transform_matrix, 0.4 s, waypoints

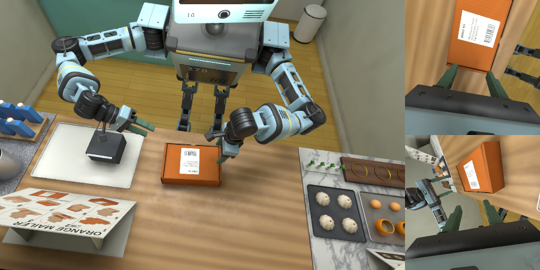R 482 -190 198, -1 82 -57, -1 -57 -82, 50. L 511 85 165, 3 -19 -98, -99 -10 -1, 65. Base. Camera 874 2 898, -50 1 -86, -12 99 8
right matrix: 1.000 -0.008 -0.014 0.482 0.007 -0.570 0.822 -0.190 -0.014 -0.822 -0.569 0.198; gripper: 0.050
left matrix: 0.100 -0.995 0.027 0.511 -0.976 -0.103 -0.193 0.085 0.194 -0.007 -0.981 0.165; gripper: 0.065
base: 0.000 0.000 0.000

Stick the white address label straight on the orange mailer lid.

right matrix: 1.000 -0.009 -0.015 0.482 0.007 -0.570 0.822 -0.190 -0.015 -0.822 -0.570 0.197
left matrix: 0.101 -0.995 0.023 0.494 -0.964 -0.104 -0.246 0.120 0.247 0.003 -0.969 0.190; gripper: 0.110
